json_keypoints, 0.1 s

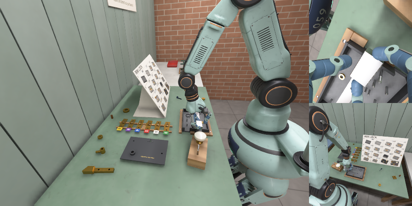R 226 -12 64, -34 0 -94, 94 -2 -34, 41, tips 0 -22 142, 30 10 145, -30 11 145. Base. Camera 317 599 524, 21 -85 -49, -98 -21 -6
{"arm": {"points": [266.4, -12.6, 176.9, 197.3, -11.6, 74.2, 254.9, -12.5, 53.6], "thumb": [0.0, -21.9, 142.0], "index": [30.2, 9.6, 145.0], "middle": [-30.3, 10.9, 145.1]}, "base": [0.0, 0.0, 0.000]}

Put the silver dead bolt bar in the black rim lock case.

{"arm": {"points": [266.2, -9.8, 171.6, 203.1, -9.4, 67.0, 246.7, -10.6, 51.0], "thumb": [0.0, -21.5, 141.7], "index": [11.7, 6.9, 139.1], "middle": [-12.6, 6.8, 138.9]}, "base": [-0.2, 0.1, 0.000]}
